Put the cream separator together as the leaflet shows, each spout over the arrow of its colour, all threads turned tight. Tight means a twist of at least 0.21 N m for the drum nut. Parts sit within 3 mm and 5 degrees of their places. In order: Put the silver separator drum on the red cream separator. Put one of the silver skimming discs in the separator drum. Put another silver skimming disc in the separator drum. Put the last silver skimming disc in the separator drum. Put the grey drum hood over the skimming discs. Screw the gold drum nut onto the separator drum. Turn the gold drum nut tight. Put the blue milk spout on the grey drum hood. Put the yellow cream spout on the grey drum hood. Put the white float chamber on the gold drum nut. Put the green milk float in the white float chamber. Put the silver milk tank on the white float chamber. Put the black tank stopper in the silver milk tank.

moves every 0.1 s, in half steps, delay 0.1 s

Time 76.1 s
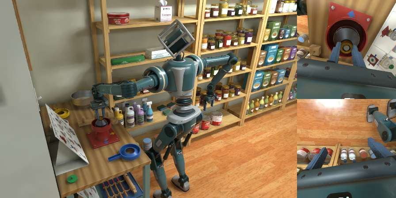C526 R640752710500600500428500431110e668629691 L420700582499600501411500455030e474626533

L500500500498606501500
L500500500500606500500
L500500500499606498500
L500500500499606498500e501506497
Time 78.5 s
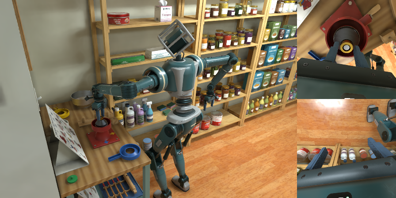C526 R640752710500600500428500431110e668629691 L421700582499600501528500596041e474628533

Re501504493 L500500500499394503500
L500500500499394503500
L500500500500394500500
L500500500500394500500
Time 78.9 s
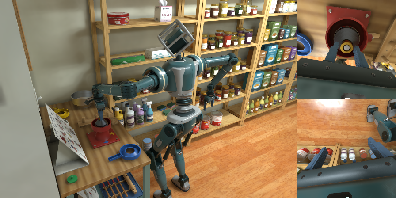C526 R640752710500600500428500431110e668629690 L421700582499600500444499583041e474627533

L498500501501394502500e500502500
L500500500501394502500
L500500500500394500500
L500500500500394500500
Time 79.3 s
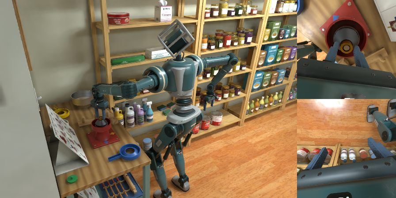C526 R640752710500600500428500431110e668629690 L420701582499600501402499519041e474627533

L500500500501394502500
L502500499501394502500e502502499
L500500500500394500500
L498500501500394500500
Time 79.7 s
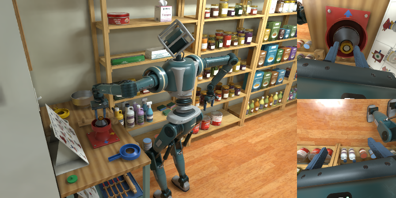C526 R640752710500600500428500431110e668629690 L421700582499600500412499453041e474626533

L500500500501394502500
L500500500501394502500
L500500500501394502500e500502500
L500500500500394500500
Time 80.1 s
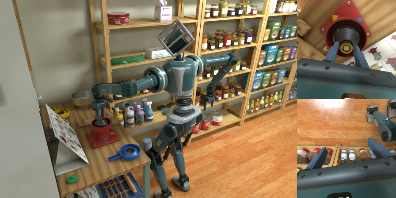C526 R640752710500600500428500431110e668629690 L420700582499600500471500404041e474625533

L500500500500396500500
L500500500501394502500
L500500500501394502500
L500498500501394502500e500502500
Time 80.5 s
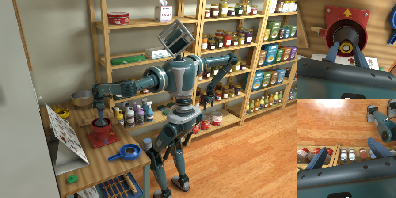C526 R640752710500600500428500431110e668629690 L420701582499600500546500411041e474625534

L500500500500394500500
L500500500501394502500
L500500500501394502500
L502500499500394500500
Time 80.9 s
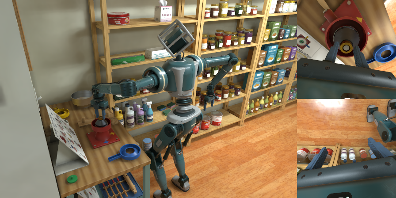C526 R640752710500600500428500431110e668629690 L420700582499600500595501470041e474625534

L500500500500394500500e498500501
L500500500501400502500
L500500500501438502500
L500500500500476500500
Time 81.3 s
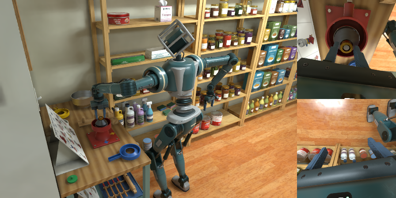C526 R640752710500600500428500431110e668629690 L420700582499600500587501550041e474624534

hold
L500500500500502500477
L500500500500502500500
hold
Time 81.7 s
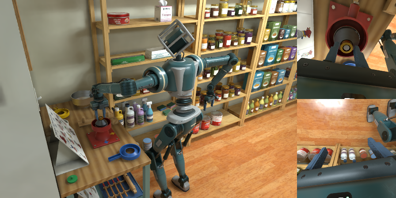C526 R640752710500600500428500431110e668629690 L420700582499600500585500553036e474624534

hold
hold
hold
L500500500500544500500
L500500500500586500500e503510496
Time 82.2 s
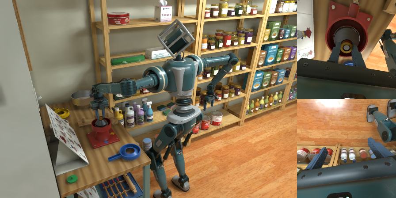C526 R640752710500600500428500431110e668629690 L420700582499600500586501550030e474624534

L500500500499604498500
L500500500499606498500
L500500500499606498500
L500500500499606498500
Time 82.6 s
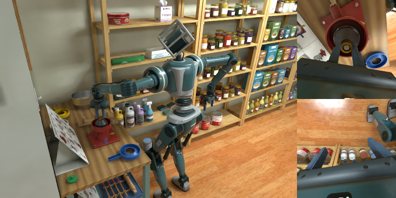C526 R640752710500600500428500431110e668629690 L420700582499600500597501477030e474625534

L502500499499606498500
L502500499499606498500e503508496
L502500499499606498500
L502500499498606496500
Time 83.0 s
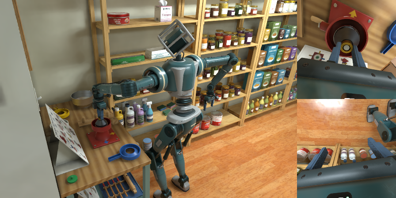C526 R640752710500600500428500431110e668629690 L420700582498600500544501410030e474626533

L502500499498606496500
L502500499499606498500
L502500499497606499500e498504501
L502500499497606499500
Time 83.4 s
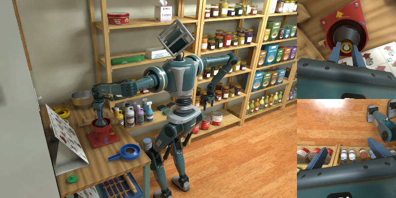C526 R640752710500600500428500431110e668629690 L420701582498600501468500405030e474625533

L502500499497606499500
L502500499499606498500e501508497
L502500499499606498500
L502500499497606499500
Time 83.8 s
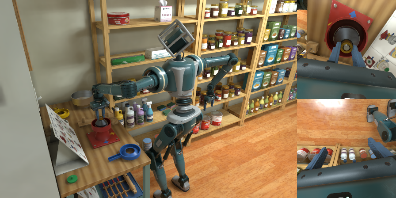C526 R640752710500600500428500431110e668629690 L420701582499600501416500446030e474626533

L502500499497606499500
L501500497499606498500
L501500497499606498500e500504500
L501500497500606500500
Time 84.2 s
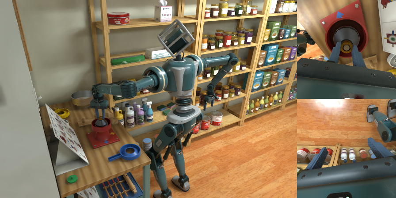C526 R640752710500600500428500431110e668629690 L420701582499600501405499531030e474627533

L501500497499606498500
L500500500499606498500
L500500500499606498500e499506498
L501500497499606498500
